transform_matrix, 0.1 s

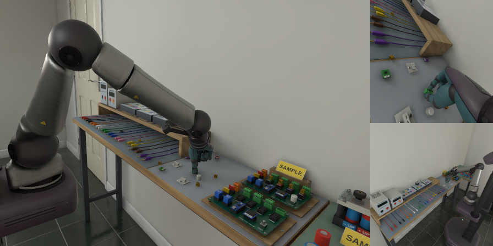R 509 -198 21, 5 4 -100, 81 58 6, 0, tips 14 35 124, 16 56 125, 6 44 66, -10 40 59, -21 40 53. Base. Camera -24 -720 375, 65 72 -24, 75 -66 6
matrix: -0.584 0.810 0.047 0.509 0.812 0.583 0.042 -0.198 0.006 0.063 -0.998 0.021; gripper: 0.000; thumb: 0.014 0.035 0.124; index: 0.016 0.056 0.125; middle: 0.006 0.044 0.066; ring: -0.010 0.040 0.059; little: -0.021 0.040 0.053
base: 0.000 0.000 0.000

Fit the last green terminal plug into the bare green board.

matrix: -0.570 0.820 0.047 0.509 0.822 0.568 0.041 -0.204 0.007 0.062 -0.998 0.032; thumb: 0.019 0.061 0.113; index: 0.021 0.031 0.113; middle: 0.006 0.044 0.064; ring: -0.010 0.040 0.058; little: -0.021 0.041 0.052
